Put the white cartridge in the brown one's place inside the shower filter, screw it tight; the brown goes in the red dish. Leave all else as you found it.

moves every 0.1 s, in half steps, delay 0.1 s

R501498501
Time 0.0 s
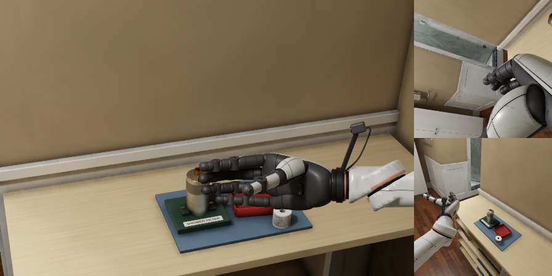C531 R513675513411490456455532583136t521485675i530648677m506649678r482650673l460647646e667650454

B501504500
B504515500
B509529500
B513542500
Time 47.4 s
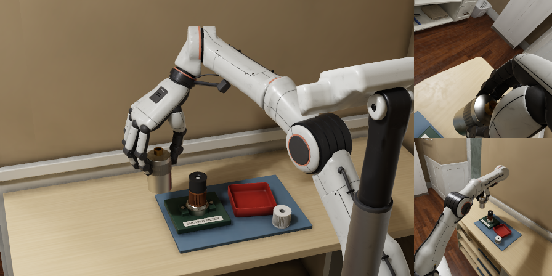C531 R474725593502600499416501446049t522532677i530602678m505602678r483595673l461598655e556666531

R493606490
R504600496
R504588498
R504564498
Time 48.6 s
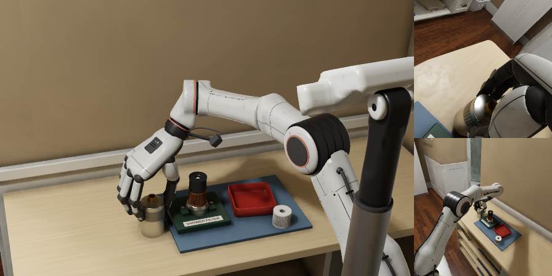C531 R472752592500600500415500447050t522531677i530603678m505602678r483595673l461598655e556667531

R503500497500502500500t500499500i500501500m500501500r500502500l500502500
Rt500499500i500502500m500502500r500503500l500503500
R501498499t500499500i500502500m500502500r500503500l500503500
R501482499t500494500i500506500m500506500r500507500l500507500
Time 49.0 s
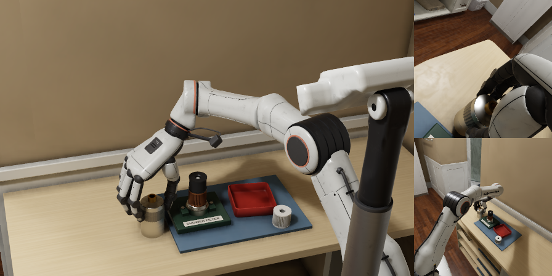C531 R472752592501600500415500448055t522529677i530605678m505604678r483598673l461601655e556667531

R501458499t500488500i500510500m500510500r500514500l500514500
R503430500t500491500i500507500m500508500r500514500l500513500
R504414501t500496500i500502500l500508499
R519410506503500500500
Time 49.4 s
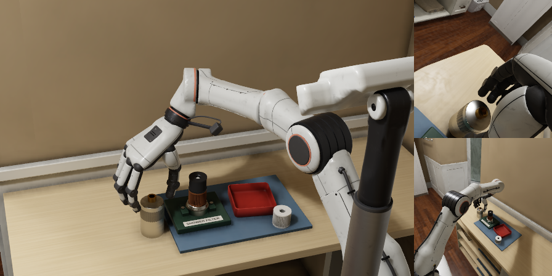C531 R472739592500600500415500448073t522519677i530614678m505614678r482613673l461616655e557665530

R533418512504502501500
R544442514512508505500
R551468515520514511500
R561488516524518512500
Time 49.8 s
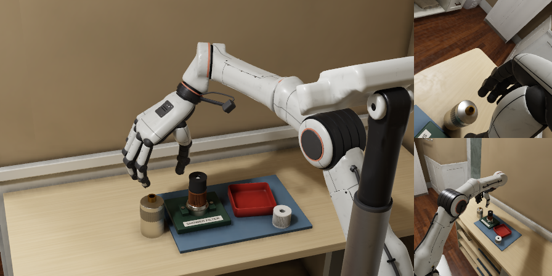C531 R481727596496600509412501452073t522519677i530613678m505614678r482614673l461616655e565657523

R570498522526518510500
R574504523526516510500
R570506522524516512500
R556504516519512509500
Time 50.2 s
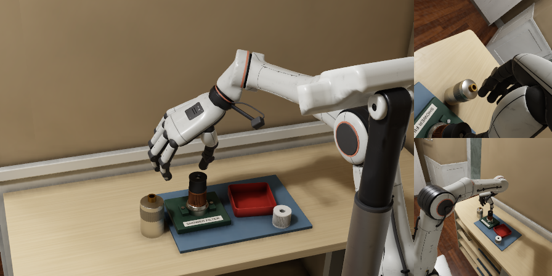C531 R495727601490595528406501465073t522519677i530613678m505614678r482614673l461616655e577647509

R540502510514508505500
R520502505507504501500
hold
hold
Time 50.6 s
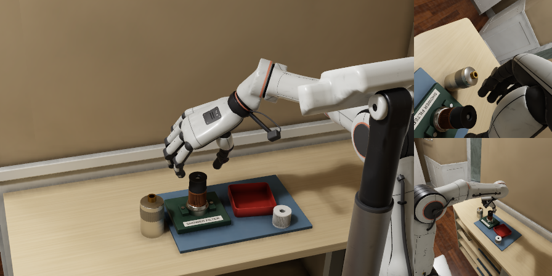C531 R500728604489593534405500469073t522519677i530613678m505614678r482614673l461616655e580646505

hold
R503510500t500505500i500497500m500497500r500497500l500496500
R503524503t500506500i499498500m501499500r500495500
R503538503t500516498i499492499m501496499
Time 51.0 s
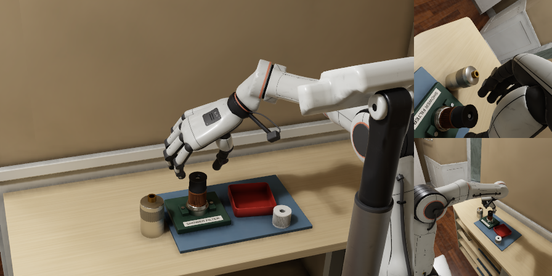C531 R500730604489593534405501468067t522523677i530611678m505612678r483611673l461613655e579646506

R503542500t500501500i500499500m500499500
R503534497t500509499i500494500m500495500
R503524497t500494501i500501500m500498500
R501510499
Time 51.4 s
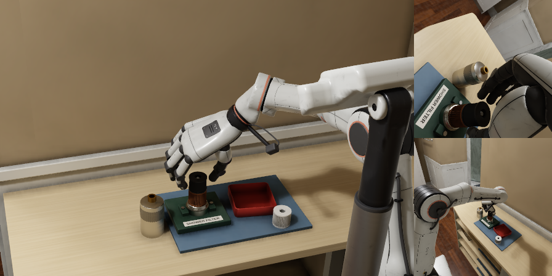C531 R500738604489593534405501468055t522531676i530606678m506608678r483609673l461613655e579647508

hold
hold
R503498497
Rt500503500i500498500m500498500r500497500l500495500
Rt500509500i500492500m500492500r500491500l500490500
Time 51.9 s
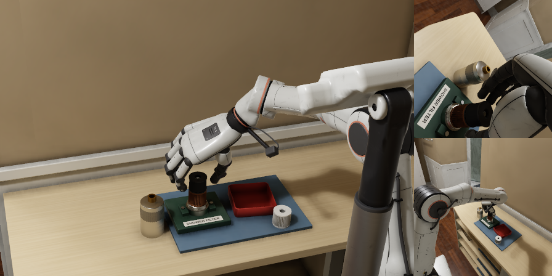C531 R500739604489593534405501468061t522526677i530608678m506608678r483608673l460611655e579647508

Rt500512500i500489500m500489500r500487500l500486500
Rt500511500i500489500m500488500r500488500l501489500
Rt500501499i500499500m499500500r500496500l501497500
Rt500505498i500498499m500501499r500499500l500499500
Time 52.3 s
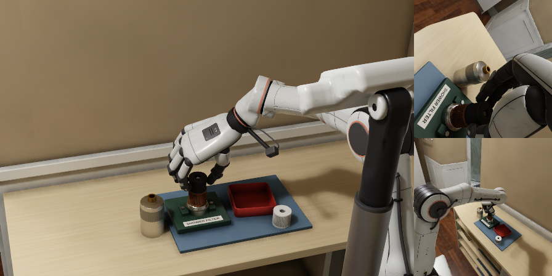C531 R500739604489593534405501468041t522535677i530597678m506597678r483594673l461597655e579647508

Rt501512497i500496499m500499499
Rt501514497i500493498m500497499
R501494499
R501482499t501513497i500492498m500496499r500498500l500499500
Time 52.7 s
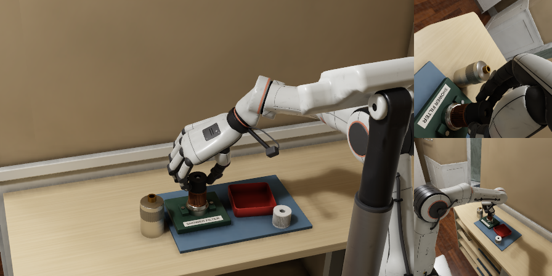C531 R500739604489593534405501469038t522538676i530597677m505598677r482595673l461597655e579647508

R501466499
R497438503
R490424510
R470458532
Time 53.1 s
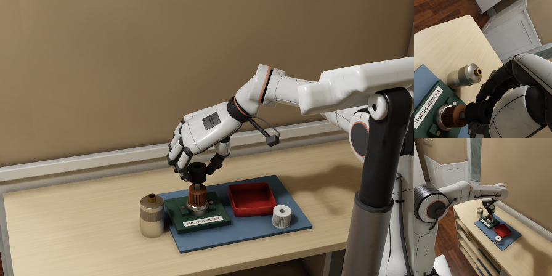C531 R499727605489593534405501468038t522538676i530597677m505598677r483593673l461596655e579646507

R451510556
R443552564500498503500
R446568561
R457582550
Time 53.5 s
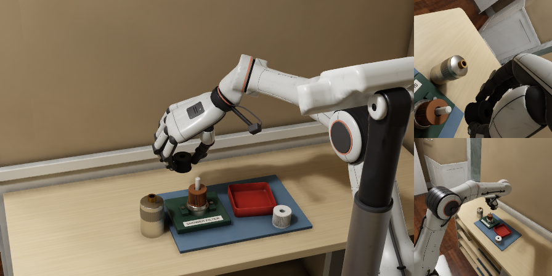C531 R488735618489594533405500468038t522538676i530597677m505598677r483593673l461596655e571654521

R466592537
R481594521
R495588509
R501566501
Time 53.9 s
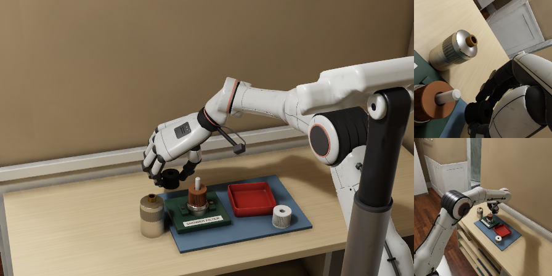C531 R483754624488593534405500468038t522538676i530597677m505598677r483593673l461596655e565662530

R501540499
R501516499
hold
hold
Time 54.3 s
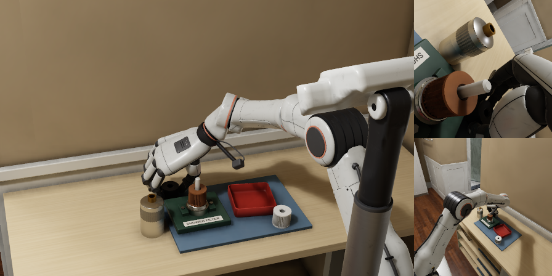C531 R482760624488593534405499468038t522538676i530597677m505598677r483593673l461596655e565663531

R501498499500498500500t501510498i499494499
Rt500503500i500498500m500499500
Rt500499500i500501500m500501500r500501500l500501500
R503496497500502500500t500499500i500501500r500502500l500502500
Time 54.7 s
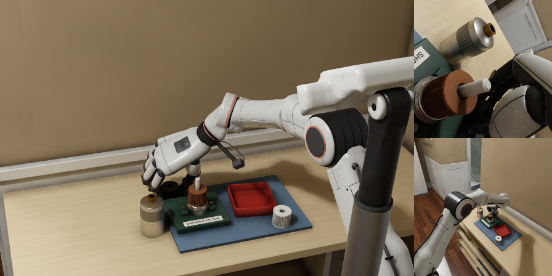C531 R482760624488593534406500467040t521537676i530598678m505598677r483593673l461597655e565663532

R504480498t500499500i500502500m500502500r500503500l500503500
R503458497t500498500i500502500m500503500r500503500l500503500
R507428493t500493500i500506500m500506500r500507500l500507500
R515416484t500490500i500508500m500507500r500513500l500512500
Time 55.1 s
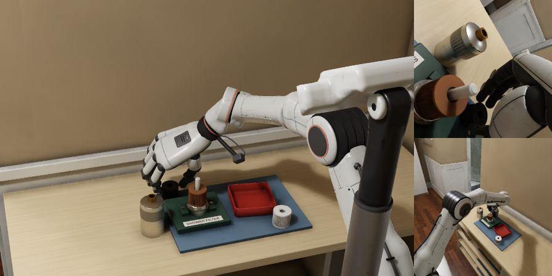C531 R483750623488593534405500468051t521532676i530603678m505604677r482600673l461603655e566660529

R534416466i500506500m500506500
R551438449497502500500t500495500
R563460435496502499500
R563478433
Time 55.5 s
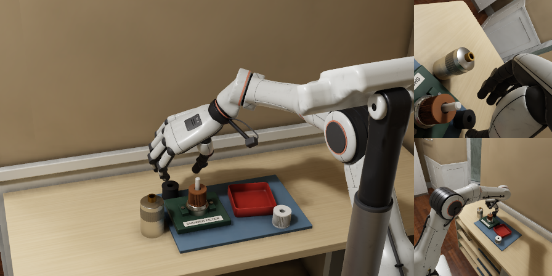C531 R492738613488593534405499468061t521525676i530608678m505608677r482609673l460611655e574651517

R553488443496500496500
R540492458
R523498478
hold
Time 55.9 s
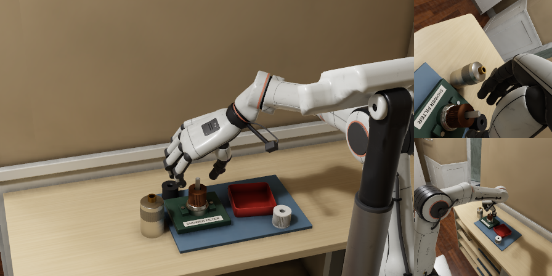C531 R500736604489594533405500468062t521525676i530608678m505608677r482609673l460611655e579647508

hold
hold
R501498499
hold
R501504499
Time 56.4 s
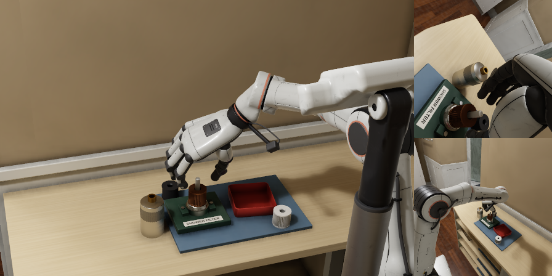C531 R500737604489594532405500468062t521525676i530608678m505608677r482609673l460611655e579647509

R501516499499502501500
R501528499
R504538498
R503536497
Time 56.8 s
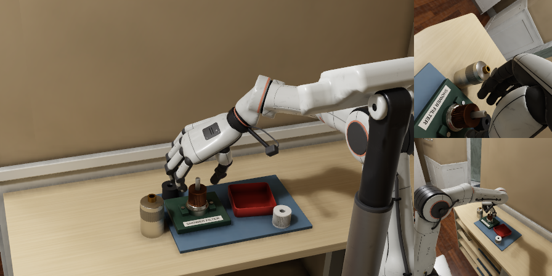C531 R500741604489594531405499469062t521525676i530608678m505608677r482609673l460611655e578648510

R501528499
R501516499
hold
hold
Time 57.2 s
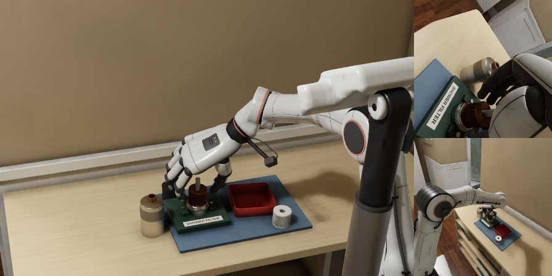C531 R500747604489594532405500469062t521525676i530608678m505608677r482609673l460611655e577648511

hold
Rt500506500i500495500m500495500r500494500l500493500
Rt500512500i500490500m500490500r500488500l500488500
Rt500512500i500489500m500489500r500487500l501487500
Rt500510500i500490500m500489500r500494499l501494500
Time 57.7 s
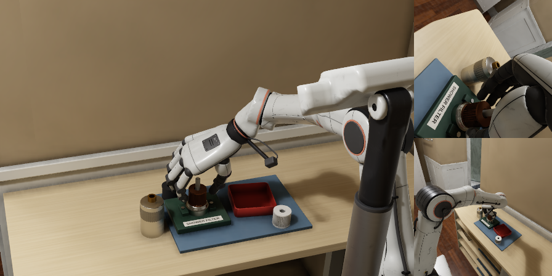C531 R500747604489594532405499469045t521534676i530600678m505601677r482600673l460602655e577648511

Rt500501500i499500500m500501500r500497499
Rt501506498i500498499m500501499r500499500
Rt501513497i500496499m501500499
Ri500493498m501497499
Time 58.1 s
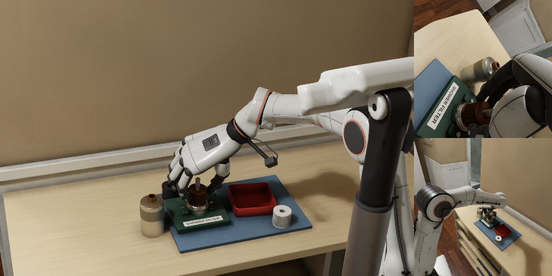C531 R500747604489594532405499469039t522538676i530598678m505598677r482595673l461598655e577648511

R501490499t501513497i499491498m500495499r500498500l500498500
R501476499m500494499
R501450499m500495499r500498500
R501420499l500499500
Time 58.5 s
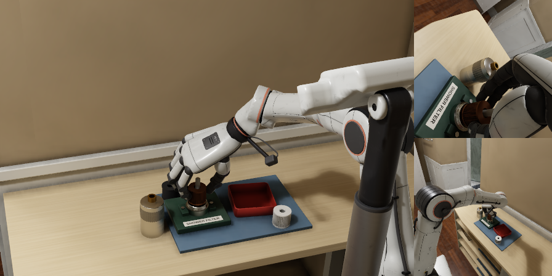C531 R500744604489594532405500469038t522538676i530597678m506597677r483593673l461596655e578647510

R508402500
R523402505500502500500
R544440517500508500500
R570500527500514500500
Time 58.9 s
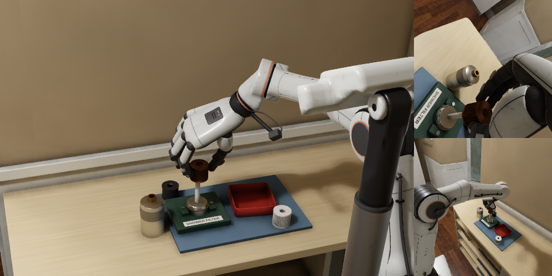C531 R503725605489594532405499470038t522539676i530597678m506597678r483593673l461596655e581645505

R583552531500518500500
R585568532500518500500
R583568531501518499500
R580568531501518499500
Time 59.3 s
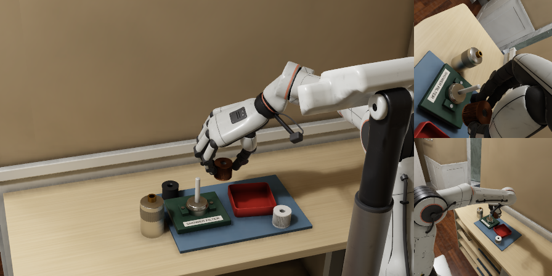C531 R520735612493594533402499482038t522538676i530597678m506597678r483593673l461596655e585645506

R573562527500516497500
R557546521500510497500
R536528511501506499500
R516510504
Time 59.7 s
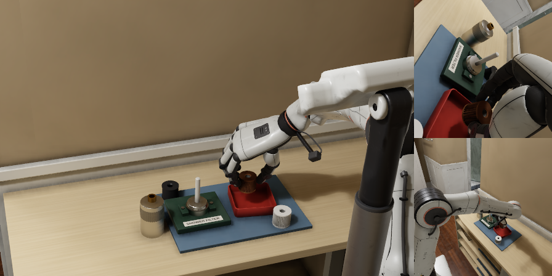C531 R534747618497594533400499492038t522538676i530597678m506597677r483592673l461596655e586646510

R504500498
hold
hold
hold
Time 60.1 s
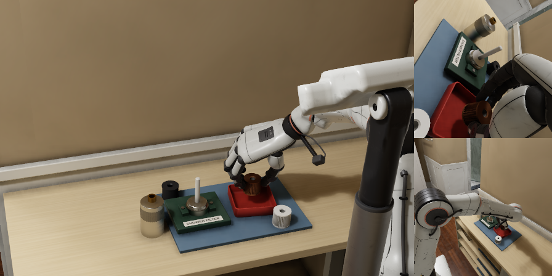C531 R535748618497594534400500493038t522538676i530597678m506597678r483592673l461596655e586646510

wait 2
R500500497
hold
R501498499
hold
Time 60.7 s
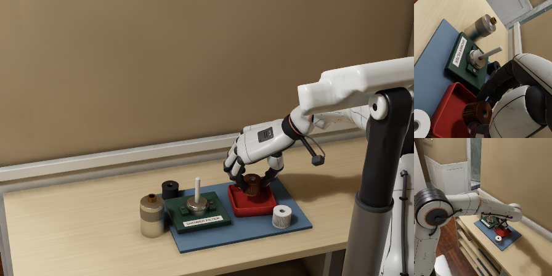C531 R535748618497594534400500493038t522538676i530597678m506597678r483592673l461596655e586646510

R501500499
R506512497t500513497i500491498
R508526497
R508536497
R503536497
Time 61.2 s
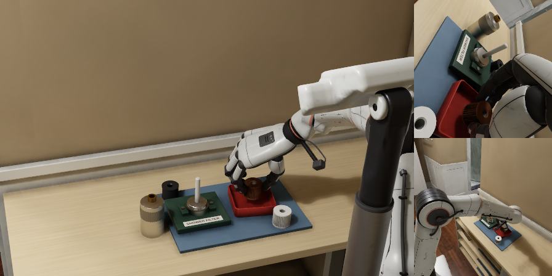C531 R536754618497594534400500493038t521538676i530597678m506597678r483592673l461596655e586647511

R500526497
R500516497
R501506499
hold
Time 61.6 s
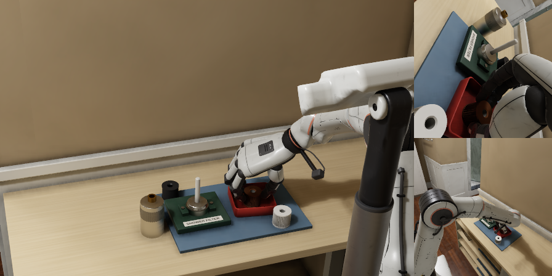C531 R536757617497594534400500493038t521538676i530597678m506597678r483592673l461596655e586648513

R501500499
hold
Rt500510498i500494499m500496499
Rt500503500i500498500m500499500
R501500499500498500500t500499500i500501500m500501500l500501500
Rt500499500i500501500r500502500l500502500
R501496499500502500500t500499500i500502500m500502500r500503500l500503500
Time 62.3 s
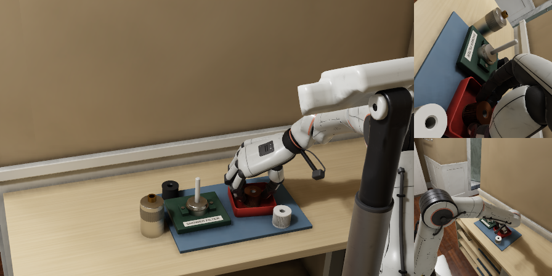C531 R536758617497594534400500492041t521536676i530598678m505598678r483593673l461596655e586648513

R501476499t500498500i500503500m500503500r500503500l500503500
R507456493t500493500i500506500m500506500r500507500l500507500
R525442474500496500500m500504500r500510500l500510500
R545444452499492499500
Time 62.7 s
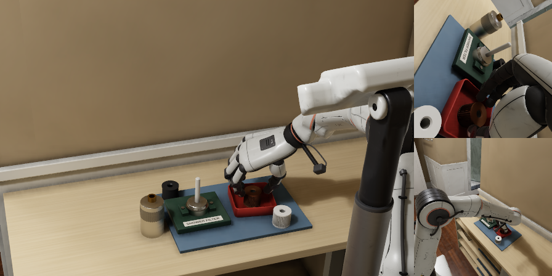C531 R538750615497594534400500492052t521531676i530604678m505604678r482601673l461605655e587646508

R561470437499490499500t501498500m500501500
R568500430496490499500
R560512438496492499500
R542508457496494499500
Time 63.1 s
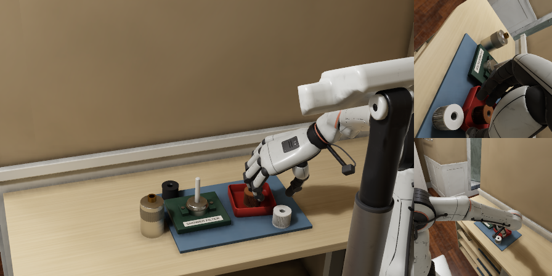C531 R551747602495594534401500485055t521529676i530604678m505605678r482605673l461608655e591643497

R522506477
R508502491
hold
hold
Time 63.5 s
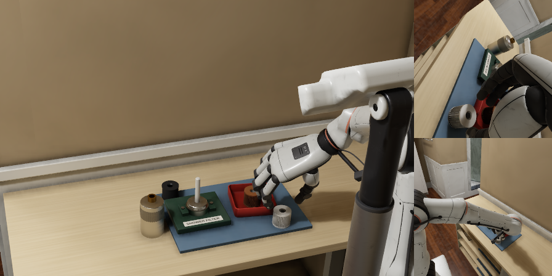C531 R553748599495595532401500484055t521529676i530604678m505605678r482605673l461608655e591642495

hold
hold
R501512499t500501500r500498500l500498500
R501524499500498500500t500505500i499498500m500499500
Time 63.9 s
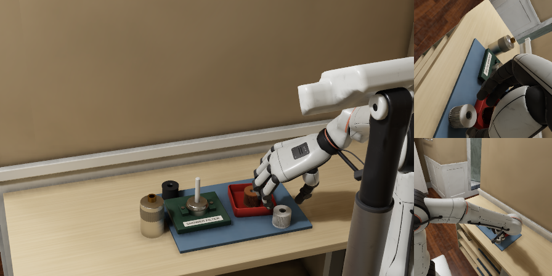C531 R553750599495595532401500484054t522530676i530604678m505605678r483604673l461607655e591642496

R501536499t500502500i500498500m500498500l500498500
R501540499t500503500m500499500
R501532499t500508499i500495500m500497500
R501522499t500501500i500499500m500499500
